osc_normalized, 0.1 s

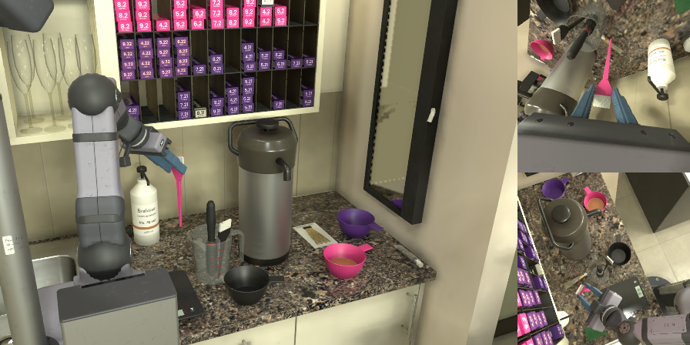R 491 -244 325, 33 -61 -72, 79 60 -15, 41. Camera -850 63 909, 84 -36 -40, -38 -92 2

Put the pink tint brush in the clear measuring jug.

[-0.106, -0.006, 0.026, -0.031, -0.064, -0.225, 0.51]
